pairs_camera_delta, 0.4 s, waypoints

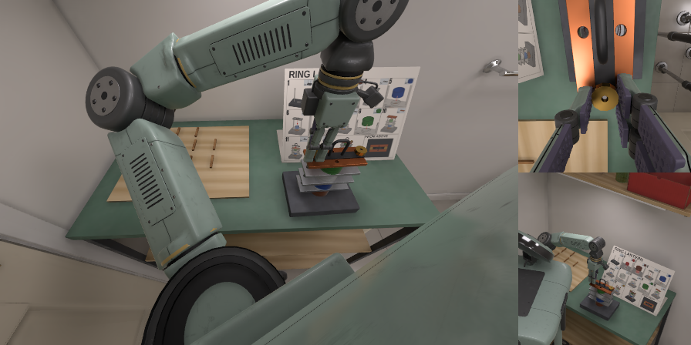R 125 -52 397, 0 62 79, 2 79 -62, 23. Base. Head -27 52. Camera 482, 0 -62 -79

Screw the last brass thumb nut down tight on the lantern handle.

position x=+1 y=+1 z=+1 rotation rx=-0.5 ry=+27.2 rz=+34.6 grip=-5 | base forward=+0 left=+0 turn_left=+0.0
